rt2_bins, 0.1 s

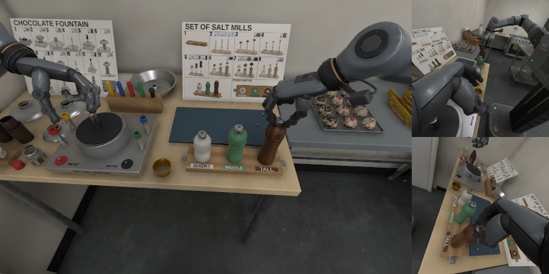R 485 -189 1055, 0 0 -100, 47 88 0, 22, tips 17 28 123, 25 66 125, 6 67 124, -14 43 56. L 454 293 1113, -64 -32 -70, -44 90 -1, 56, tips 16 -10 124, 27 -83 125, 6 -83 124, -13 -40 67. Base. Head 0 49. Camera 127 0 1396, 66 0 -75, 0 -100 0

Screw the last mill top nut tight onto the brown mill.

0 128 127 128 128 128 168 171 128 127 128 128 128 128 128 128 128 128 128 130 128 128 128 128 128 128 106 128 128 128 128 128 128 128 128 128 128 128 128 128 128 128 128 128
